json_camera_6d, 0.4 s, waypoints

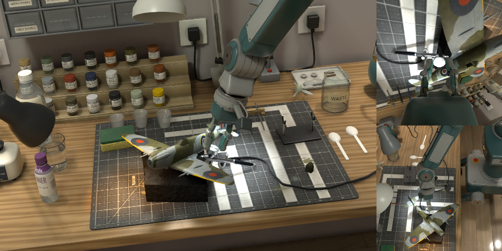R 57 41 1284, -27 86 42, -91 -8 -41, 25. Camera 791, -7 -85 -52
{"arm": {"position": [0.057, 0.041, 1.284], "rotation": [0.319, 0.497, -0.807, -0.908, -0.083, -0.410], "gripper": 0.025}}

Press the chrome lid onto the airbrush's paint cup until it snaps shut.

{"arm": {"position": [0.057, 0.044, 1.285], "rotation": [0.311, 0.508, -0.803, -0.910, -0.086, -0.407], "gripper": 0.036}}
